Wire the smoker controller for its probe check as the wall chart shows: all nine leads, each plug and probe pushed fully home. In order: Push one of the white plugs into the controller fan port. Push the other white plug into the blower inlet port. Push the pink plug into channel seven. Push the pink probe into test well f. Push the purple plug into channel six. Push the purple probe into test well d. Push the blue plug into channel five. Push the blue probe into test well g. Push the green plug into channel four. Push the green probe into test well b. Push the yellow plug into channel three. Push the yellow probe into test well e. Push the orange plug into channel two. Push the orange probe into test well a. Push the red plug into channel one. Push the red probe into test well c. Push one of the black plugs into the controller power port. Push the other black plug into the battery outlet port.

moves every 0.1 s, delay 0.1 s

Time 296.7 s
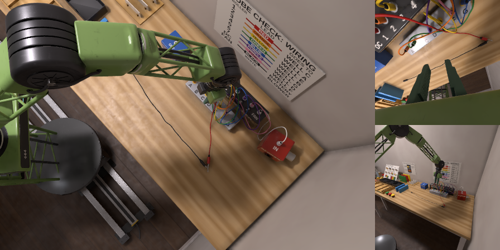C580 R508758315471594484547500412034e437631308

R505502441478467524500
R506508440477466519500
R507515440478465514500
R508525443483466508500
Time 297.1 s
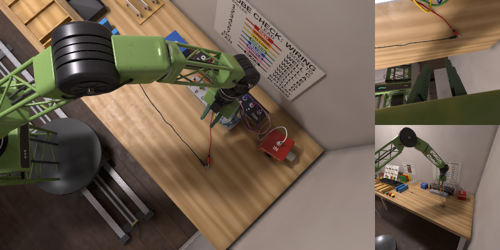C580 R510761289462572442583500445034e446644310

R509532448490468504500
R507536459495474501500
R505537472498481499500
R503535485499488499500
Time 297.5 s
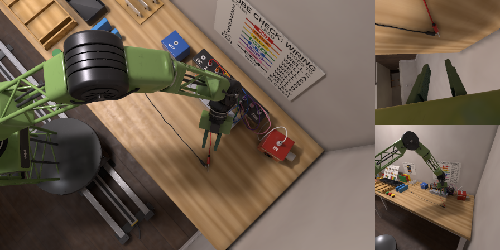C580 R512775269486561422598501482034e449648306

R502530494
R502523499500498499500
R500516500
R500509500
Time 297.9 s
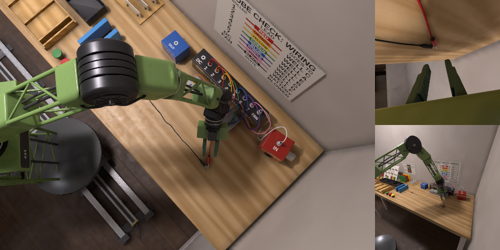C580 R513787266492561421599500490034e453654306

R501505501
hold
hold
hold
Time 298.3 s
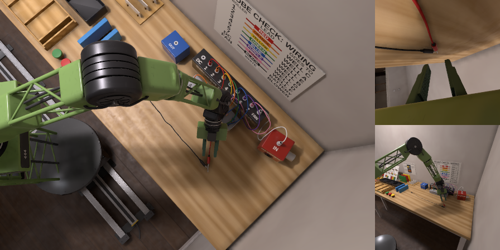C580 R513789267492561421600500490034e453655307

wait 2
R500502498500500500488
R499506495
R499513491
R499519488
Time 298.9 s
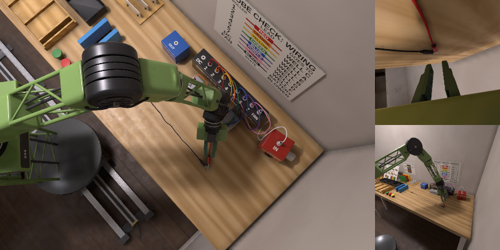C580 R513791265493561421600499490022e454656305

R500521490501501501500
R500519494
R500516497500500500500
R500513499
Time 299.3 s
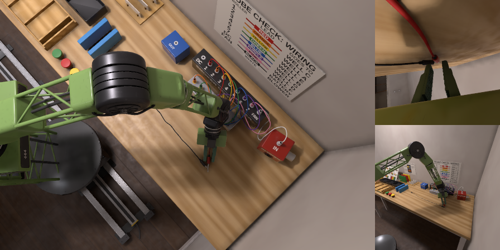C580 R513800261491562422599500489022e458663303

R500507500
R500502500500500500478
R500502500
R500502499
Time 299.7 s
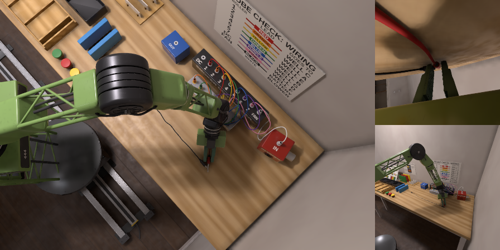C580 R513802261491561422599500489012e458664303

hold
hold
hold
R500498500
R500492500
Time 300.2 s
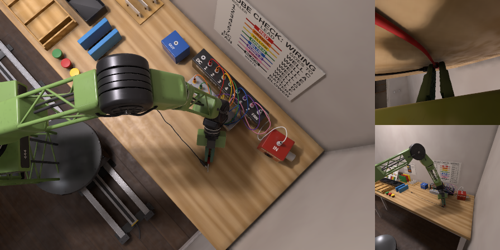C580 R513802261492561422599500489010e458664303

R500480501
R502469503502501499500
R506462510506503499500
R511458519511505499500
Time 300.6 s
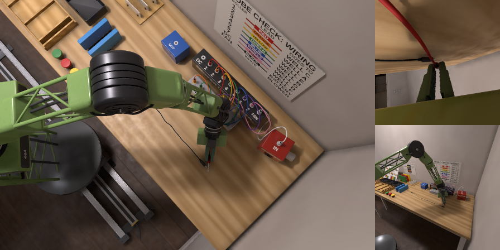C580 R513792262491563423599500488010e453654303

R517457532517508498500
R522457541522511496500
R527460546525512494500
R528464548526512493500
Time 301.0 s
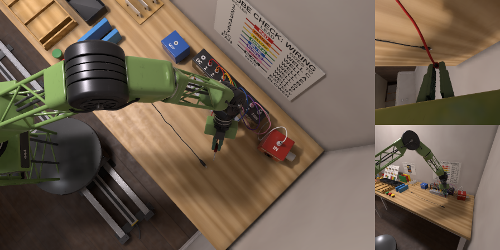C580 R521773277486582444597500476010e446642302

R527474549527512491500
R525485549527512490500
R519494548526512489500
R512500546526513488500
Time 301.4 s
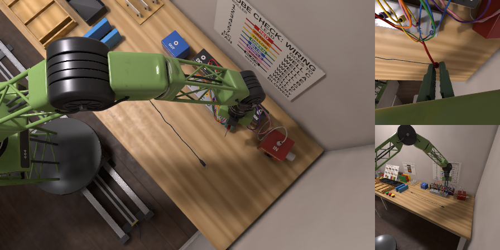C580 R533763298492598480591500459010e442636299

R503501544525513487500
R496500540523512486500
R489500534520510487500
R485500527517509489500
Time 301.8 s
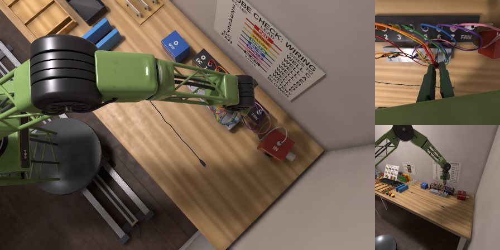C580 R533763316511598514582499443010e436627298

R483501521514507491500
R483501516511506492500
R483501513509505493500
R484500511507504494500
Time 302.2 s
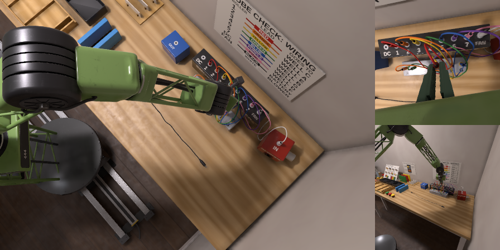C580 R526763325526592530576500435010e430621297

R485500510506504495500
R486500510506504495500
R487500509506503495500
R488500508505503495500
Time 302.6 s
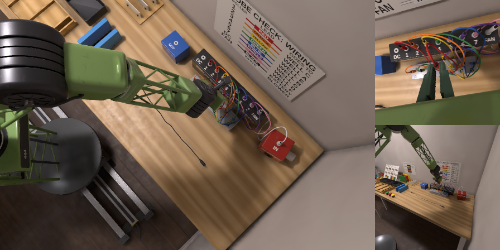C580 R520763330536586537572500430010e427617298

R488501508505503496500
R488502508505503496500
R489505507504502496500
R493513505503502497500
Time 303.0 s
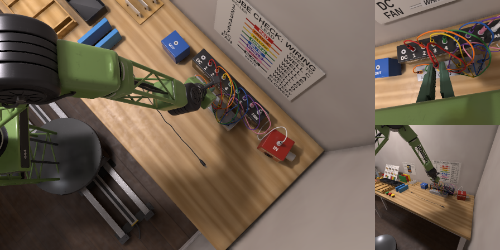C580 R515764333543581541569500427010e425616299

R497521503
R499526501
R499526500
R499522499
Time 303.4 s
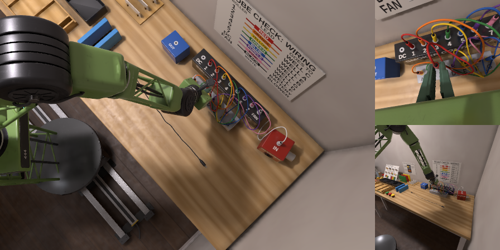C580 R514773334545579542568500426010e431622300

R500517500
R500509500
R500504500
hold
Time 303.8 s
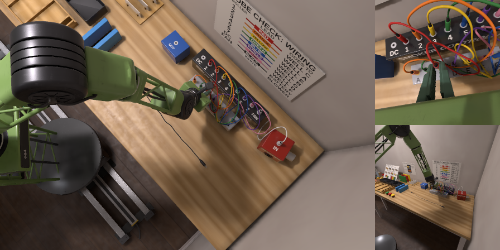C580 R513779334545579542568500426010e434626301

R500500500
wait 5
R501500500
hold
R501501501
R501501501500500499500
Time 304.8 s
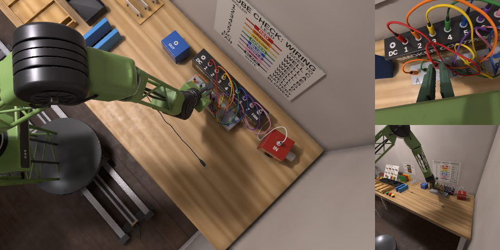C580 R514779334545579542568500426010e434626301

R501502501
R501503500
R500505500
R500508499
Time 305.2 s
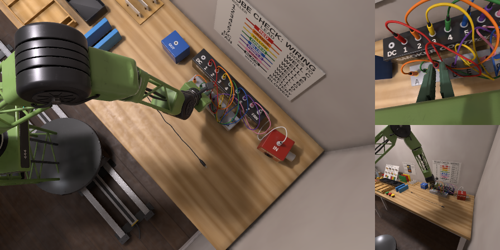C580 R514781334545579542568500426010e435627301

R500510500
R500512500
R501514500499501500500
R500515500
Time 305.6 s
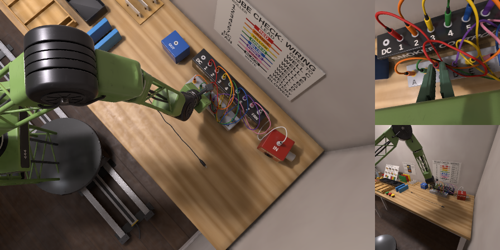C580 R514785334546579541568500426011e438630302

R501517500
R501517500
R501518500
R501514500
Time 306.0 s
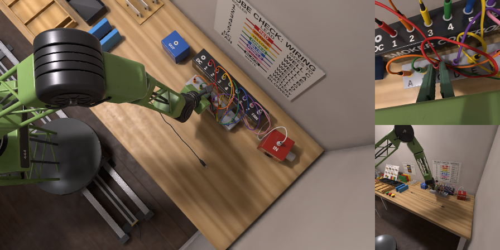C580 R514790334546578542567499426011e440634302

R501511500
hold
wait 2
R501505500
R501503500499500501500
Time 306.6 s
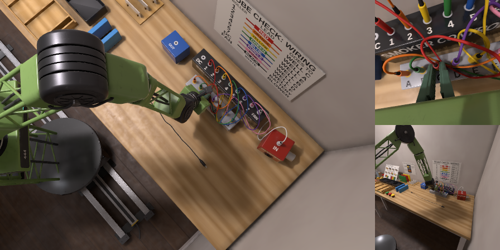C580 R514790334546578542567499426011e441634302

R500501500
R501499500
R501498500
hold
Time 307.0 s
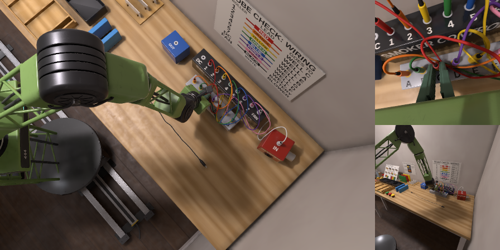C580 R514790334546579541568499426011e440634302

hold
R500498500500500500513
hold
hold
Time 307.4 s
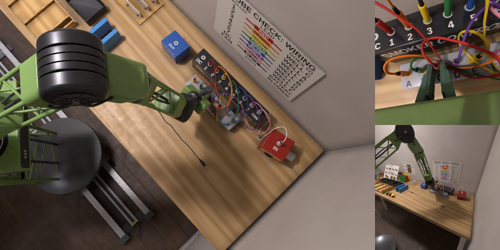C580 R514790334546579541568499426024e440634302

hold
R500499499
R498495498
R494487494
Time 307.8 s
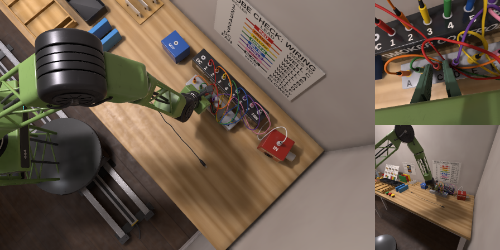C580 R514789334546579541567499426024e440633302

R489477490
R485467487
R484461486
R485461486499499501500
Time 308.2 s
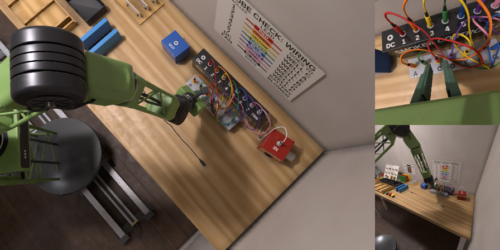C580 R508776329546579541567499426024e431621297

R489464486498498502500
R493473488497496503510
R496485490496494505500
R499494490495493506500
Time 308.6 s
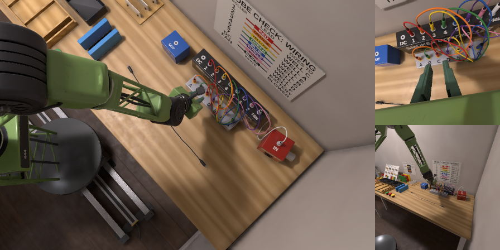C580 R504764323540582540572499430032e422612293

R500498490494493505500
R500499489494492505500
R500500489494492505500
R500501488493492505500
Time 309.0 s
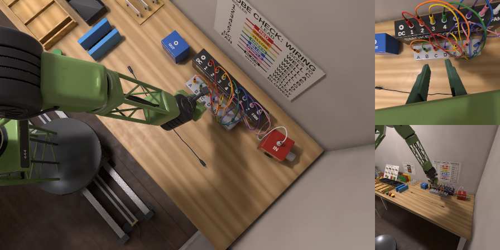C580 R504763319529588537579500439034e422611291

R499500489492492505500
R499500488492491506500
R499501486491490506500
R500501484489489506500
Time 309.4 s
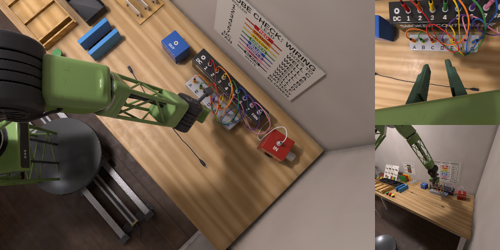C580 R504763313517594529587500450034e423612291

R500501484488488506500
R500501481486486506500
R500501477484484505500
R500500475482483505500
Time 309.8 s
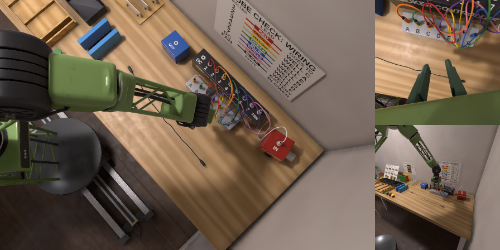C580 R504764305505599511595499469034e425614292

R500500473480482504500
R501500471478480503500
R501500471478480502500
R501500472478481501500
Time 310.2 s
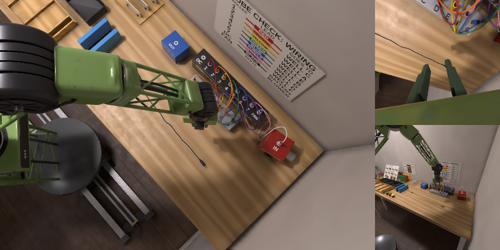C580 R504763292501598482600499497034e426616296

R501500473478481499500
R500500474480482498500
R500500477482483497500
R500501478483484496500
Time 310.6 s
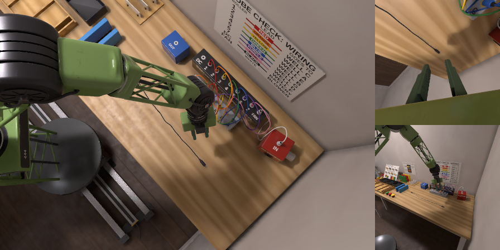C580 R505763281511589456597499524034e426617300

R500504480484485495500
R501507481486486494500
R501509482487487494500
R500512482487487494500
